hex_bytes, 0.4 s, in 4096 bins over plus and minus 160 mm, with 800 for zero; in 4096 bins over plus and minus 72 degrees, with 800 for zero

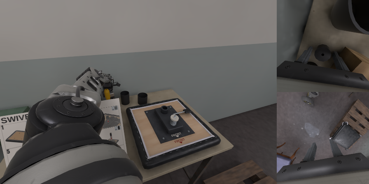R 472 331 -321, 0 100 0, 47 0 88, 44. L -212 522 650, 0 100 0, 48 0 -88, 68. Base. Head 58 33. Camera 1277, 0 54 84, 100 0 0

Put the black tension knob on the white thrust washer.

80080080080080080098E7FF7FF8047FF8007FCA8E800800800800800
